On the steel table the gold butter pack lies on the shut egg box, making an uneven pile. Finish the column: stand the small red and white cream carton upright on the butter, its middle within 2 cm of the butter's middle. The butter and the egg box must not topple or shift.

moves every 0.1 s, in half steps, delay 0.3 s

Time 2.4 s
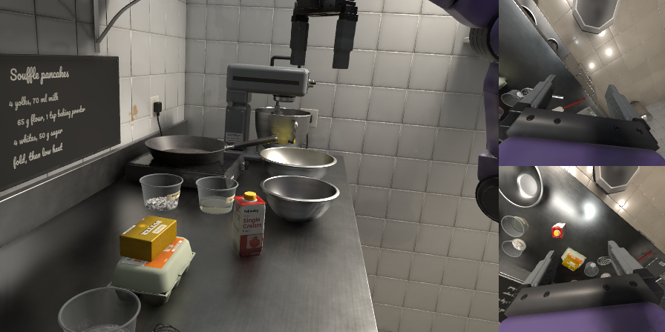C515 R530501428500600500557500418094e606483423 L580519342500600500557500418094e657492322

hold
R497514503504492499500
R487538507512478497500
R477568516519460493500
R469596523527444491500
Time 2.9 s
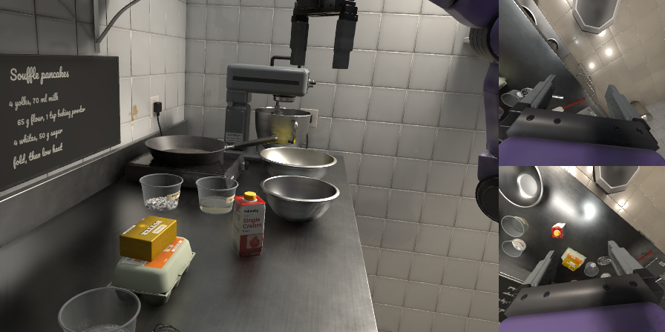C515 R530502428500600500557500418094e606483423 L580519342500600500557500418094e657492322

R461616527530434488500
R458628529534428489500
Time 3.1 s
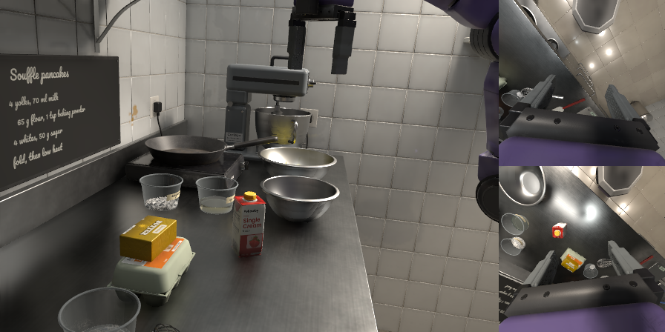C515 R529506429501600505565503424094e606483423 L580519342500600500557500418094e657492322

R457632532534426489500
R457634532534424489500e485506500
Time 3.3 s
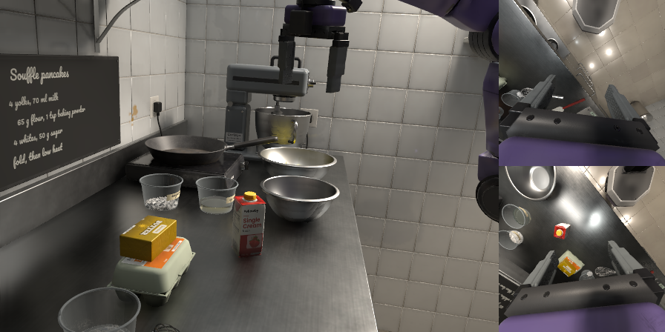C515 R526513431502599511574506433094e605483423 L580519342500600500557500418094e657492322

R454634530534422489500e481506499
R454634529536422489500
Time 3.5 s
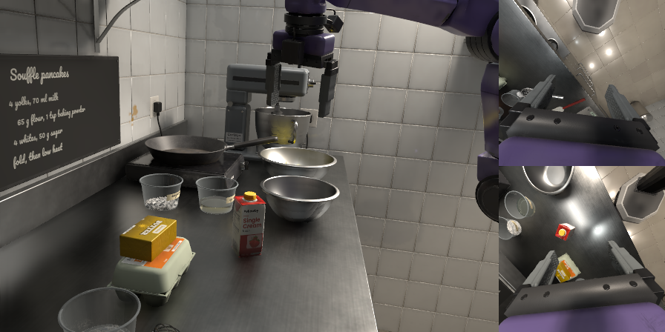C515 R523523433503598521586509450094e604483423 L580519342500600500557500418094e657492322

R456630528534424489500
R459624525532428490500
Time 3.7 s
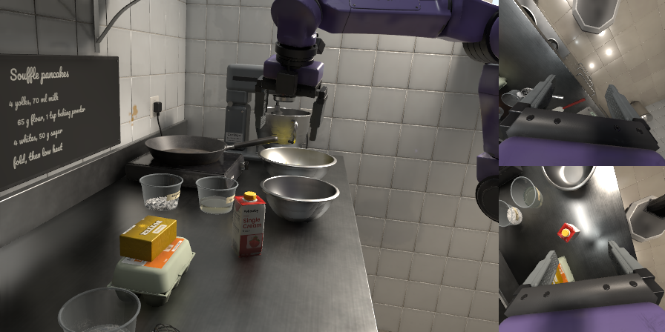C515 R519534436500595531595509471094e603483423 L580519342500600500557500418094e657492322

R464606522529436492500
R472586518523448494500
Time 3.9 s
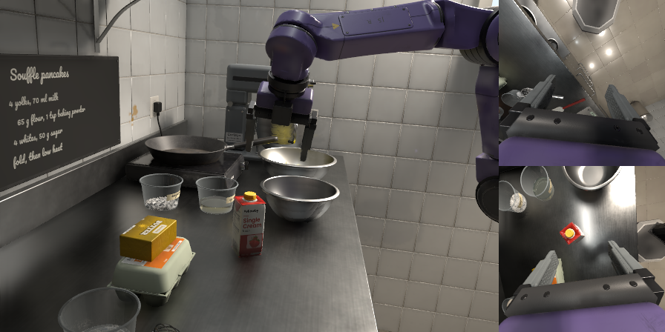C515 R514548439494591542600507499094e600484423 L580519342500600500557500418094e657491322

R480558511515464496500
R489532507
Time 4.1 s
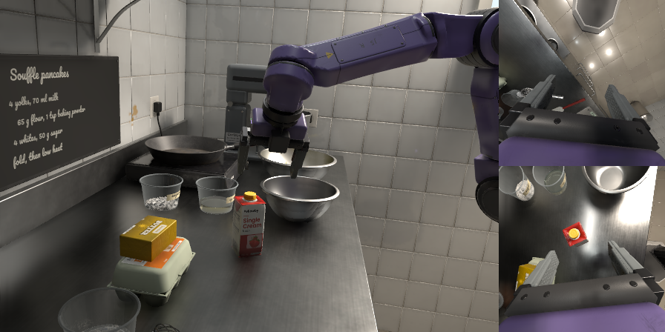C515 R511558441488587548598503518094e598485423 L580519342500600500557500418094e657491322

hold
hold
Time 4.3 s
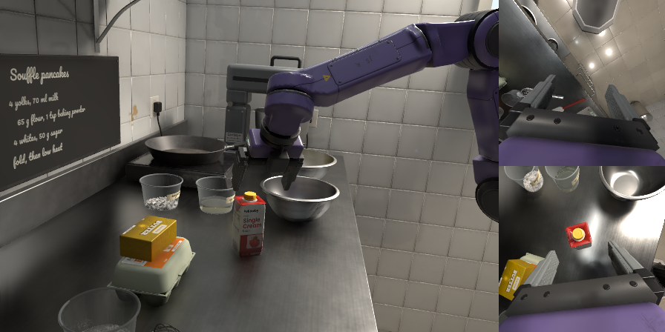C515 R509563442484585551596501528094e597486423 L580519342500600500557500418094e657491322

hold
R501502502
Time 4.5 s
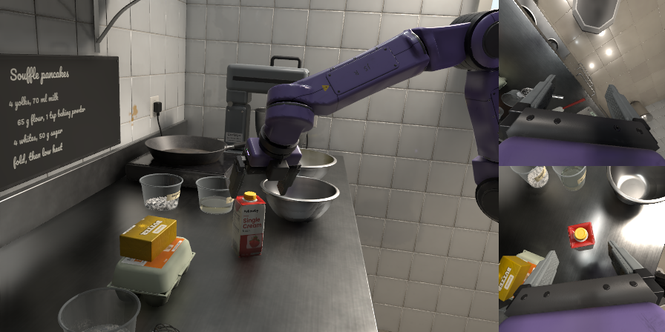C515 R509565442482584551594500533094e596486423 L580519342500600500557500418094e657491322

R497518511
R492536525
R488560540
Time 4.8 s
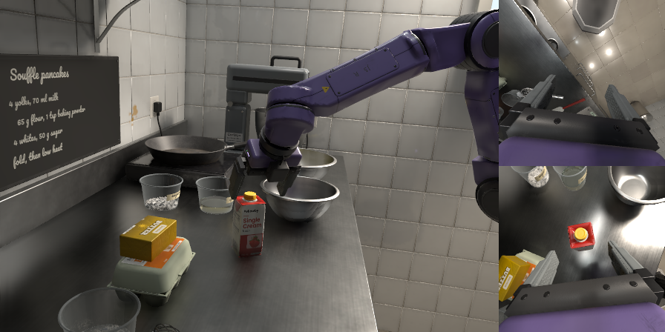C515 R509565443482584552594500534094e595487423 L580519342500600500557500418094e657491322

R484574550e461522510
R483580552e457526511
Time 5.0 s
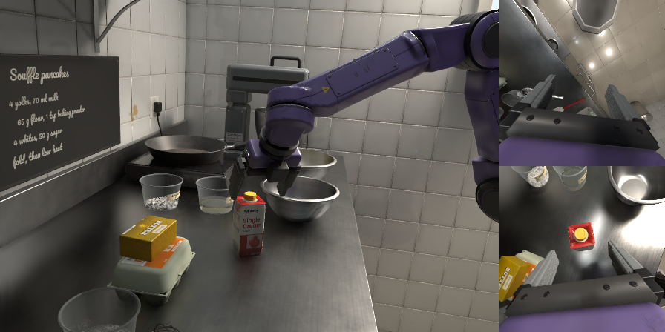C515 R508567443482584551594500534094e594487424 L580519342500600500557500418094e657491322

R484576550501500502486
R486564541
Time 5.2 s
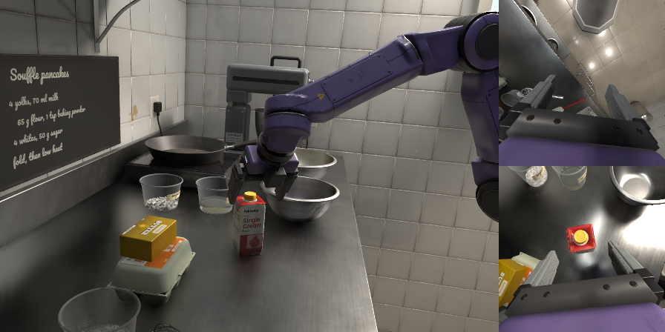C515 R507572447482584552594500533094e591489425 L580519342500600500557500418094e657491322

R490548532
R494530518
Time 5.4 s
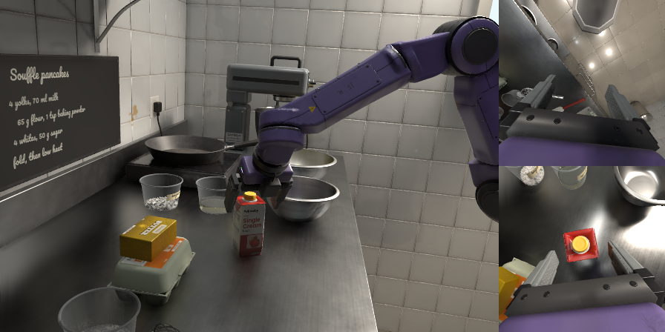C515 R506577450482584552594500533094e589490426 L580519342500600500557500418094e657491322

hold
hold
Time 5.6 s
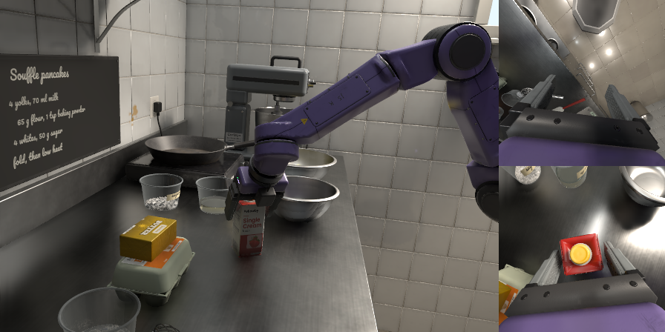C515 R505583454482584552594500533080e586492427 L580519342500600500557500418094e657492322

R500500500500500500484
hold
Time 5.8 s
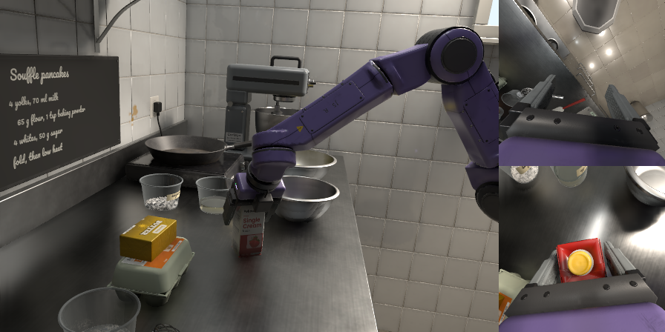C515 R504586456481584552594500533080e584493428 L580519342500600500557500418094e657492322

hold
hold
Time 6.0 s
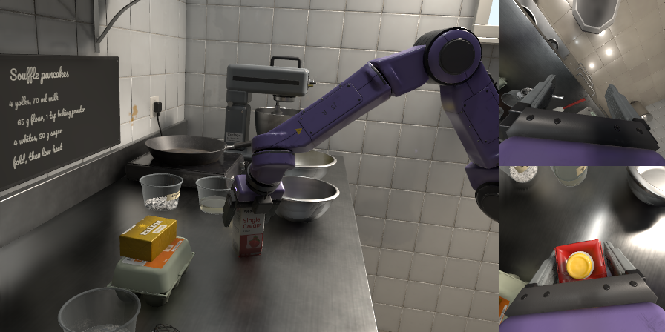C515 R504587456481584552594501533080e584494428 L580519342500600500557500418094e657492322

R500498500500500500489
hold
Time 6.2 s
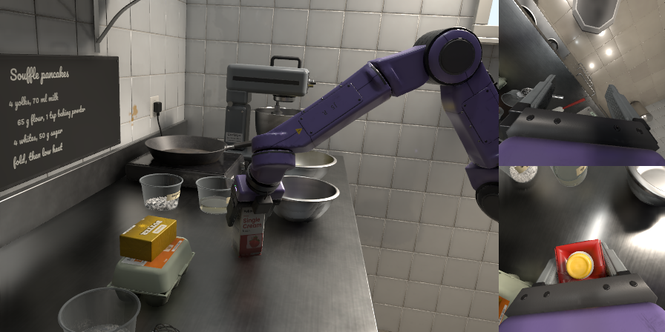C515 R504587456481584552594500533064e584494428 L580519342500600500557500418094e657492322

hold
hold
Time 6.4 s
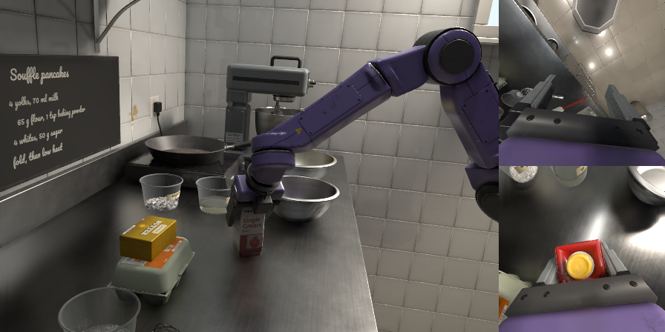C515 R504587456481584552594500533059e584494428 L580519342500600500557500418094e657492322

R502494499
R502474499
R502448499
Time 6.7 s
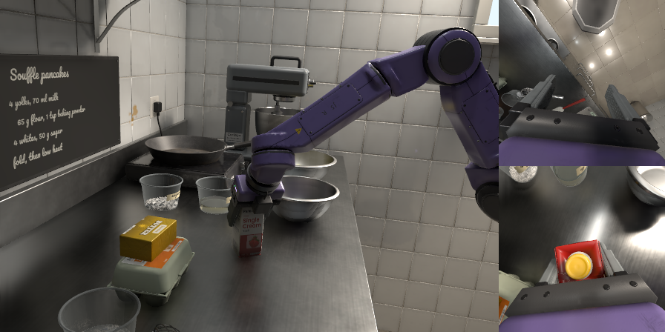C515 R504587456481584552594500533058e584494428 L580519342500600500557500418094e657492322

R502416499
R502394499
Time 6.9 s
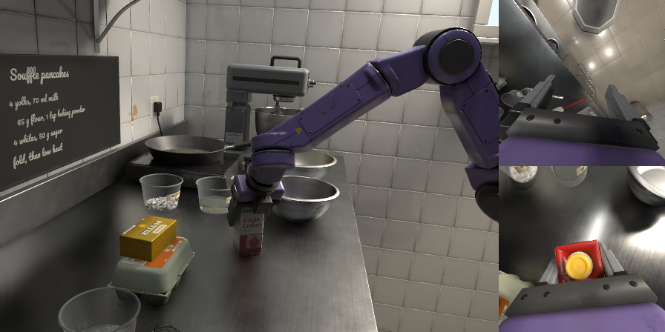C515 R504586456482584552594500533058e584493428 L579519342500600500557500418094e657492322

R502394499
R501408498
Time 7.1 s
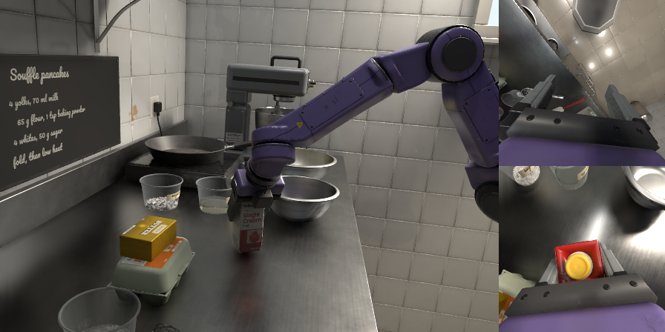C515 R504582456481584552594500533058e585493428 L579519342500600500557500418094e657492322

R501440498
hold
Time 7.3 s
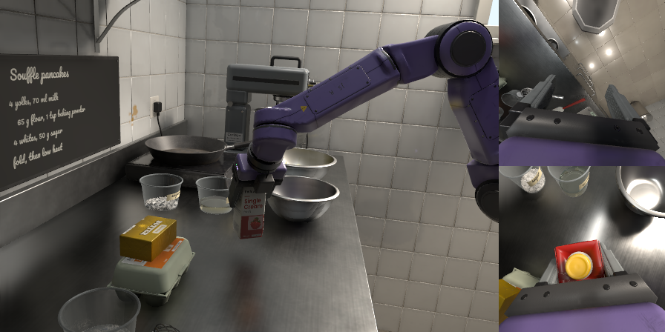C515 R504573456481584552594500533058e588490429 L580519342500600500557500418094e656492322

hold
R500496500
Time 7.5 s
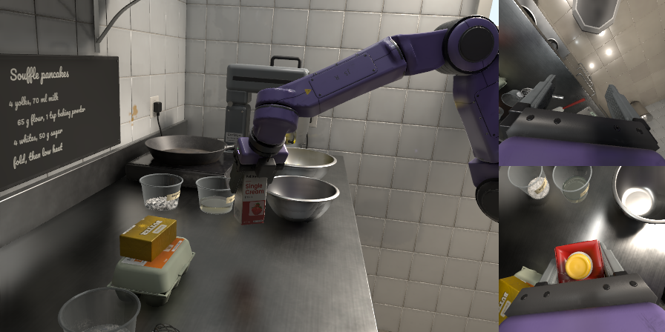C515 R504566456481584551594500533058e591489430 L580519342500600500557500418094e656492322

hold
hold
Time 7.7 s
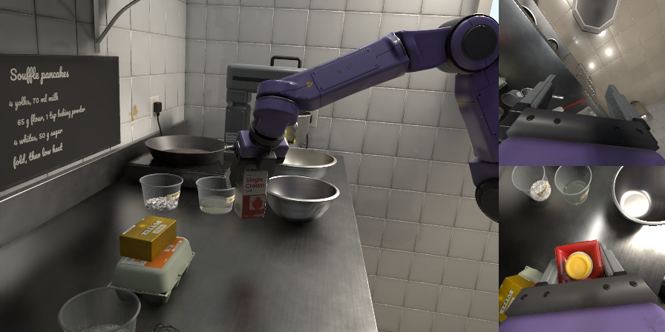C515 R504564456481584552594500533058e593488430 L580519342500600500557500418094e656492322

R492478492500492500504
R479458483500482500500
R461444469500472500500e504498499
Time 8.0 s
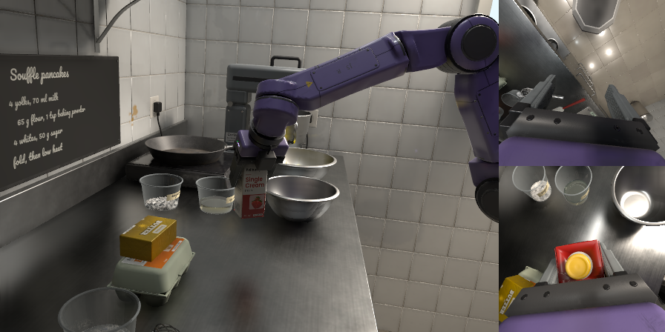C515 R504564456481584552594500533058e593488430 L580519342500600500557500418094e657492322

R448442458500464500500
R435450449500458500500
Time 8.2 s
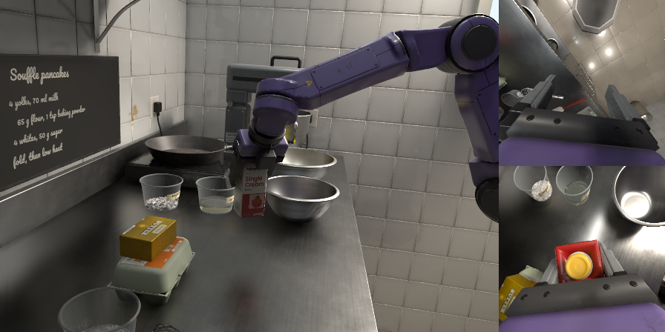C515 R503563456480584551594500535058e593488430 L580519342500600500557500418094e657492322

R425460443500456500500
R422470440501454502500
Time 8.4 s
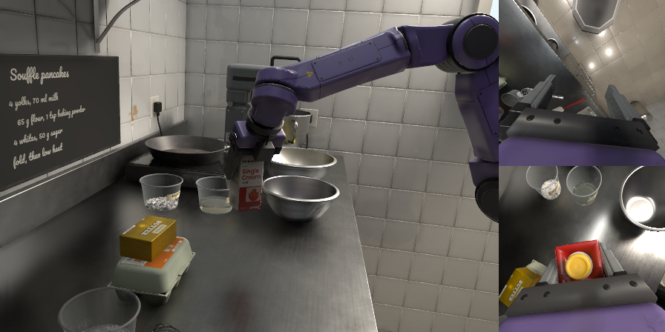C515 R499557452475584549589500545058e593488430 L580519342500600500557500418094e657492322

R420480438501452502500
R422486438501452502500
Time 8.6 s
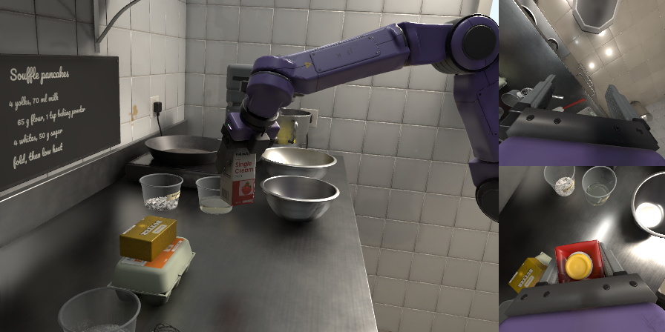C515 R494554449471584546585500553058e592488430 L580519342500600500557500418094e657492322

R421492436500452500500
R421496436500452500500
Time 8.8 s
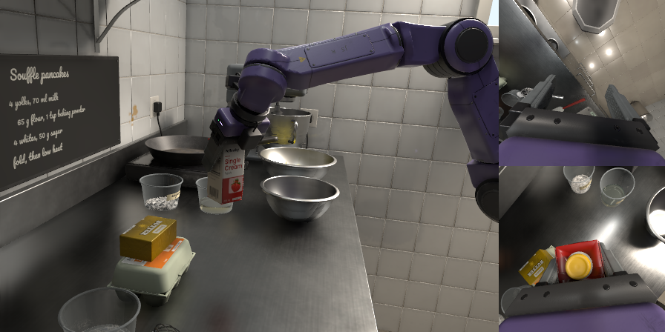C515 R488552444465584542577500564058e590490431 L580519342500600500557500418094e657492322

R419498434498452501500e450542497
R418500432499452502500
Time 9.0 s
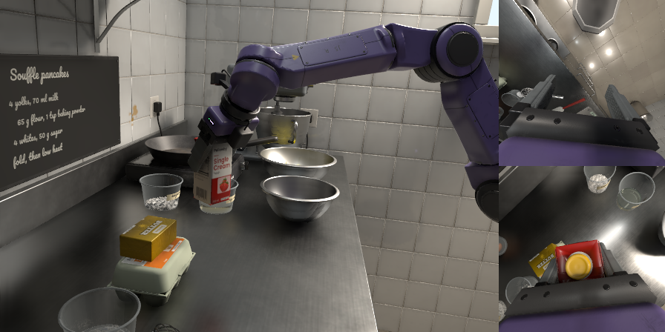C515 R480551438459584536565499576058e584493432 L580519342500600500557500418094e657492322

R418502430499454502500
R423510433501458502500
